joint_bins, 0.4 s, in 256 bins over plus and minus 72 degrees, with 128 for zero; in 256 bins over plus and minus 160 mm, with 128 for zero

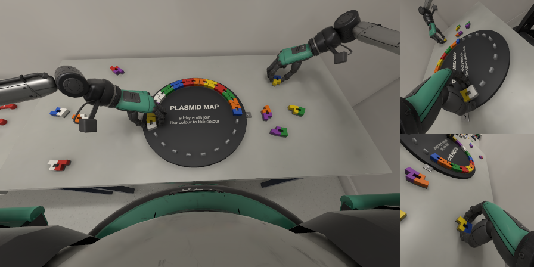R joints 87 56 -98 61 132 -66 -85, 554 -340 17, 1 0 -100, 23 97 1, 25, tips 15 27 124, 24 66 125, 6 67 125, -9 41 57, -21 41 52. L joints 91 74 -105 127 95 -42 -32, 360 148 28, 0 0 -100, -24 97 0, 41, tips 15 -19 125, 24 -74 126, 7 -74 125, -10 -41 65, -21 -39 59. Torso joints 270. Base. Head -2 58. Camera 108 -3 443, 44 -2 -90, -4 -100 0

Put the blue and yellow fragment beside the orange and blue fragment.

134 135 129 141 123 127 138 27 128 128 128 128 128 128 128 128 128 127 129 128 128 129 127 133 135 134 132 133 121 131 125 128 130 128 128 125 128 128 125 128 128 129 129 128 128 128 128 128 128 128 128 128
